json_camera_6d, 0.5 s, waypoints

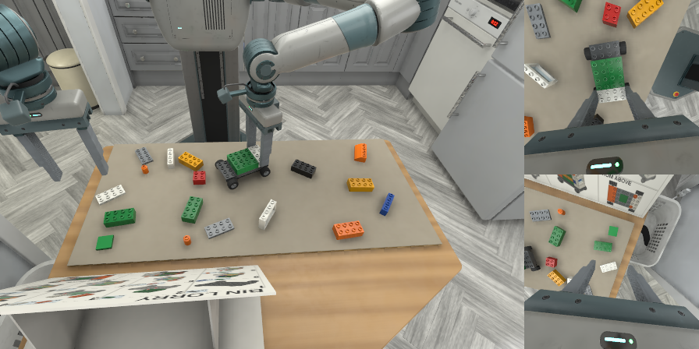R -367 -8 570, -4 68 74, -97 14 -19, 76. L -12 -58 771, -5 67 74, -49 -66 57, 62. Base. Camera 594, 5 -67 -74
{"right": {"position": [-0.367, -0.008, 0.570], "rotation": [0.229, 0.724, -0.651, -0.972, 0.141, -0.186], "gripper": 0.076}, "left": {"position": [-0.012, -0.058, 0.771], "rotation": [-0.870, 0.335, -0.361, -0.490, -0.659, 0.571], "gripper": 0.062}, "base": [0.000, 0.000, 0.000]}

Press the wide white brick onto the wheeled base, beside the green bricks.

{"right": {"position": [-0.367, -0.006, 0.570], "rotation": [0.229, 0.725, -0.649, -0.972, 0.140, -0.187], "gripper": 0.076}, "left": {"position": [-0.010, -0.058, 0.772], "rotation": [-0.870, 0.337, -0.359, -0.490, -0.663, 0.566], "gripper": 0.052}, "base": [0.000, 0.000, -0.001]}
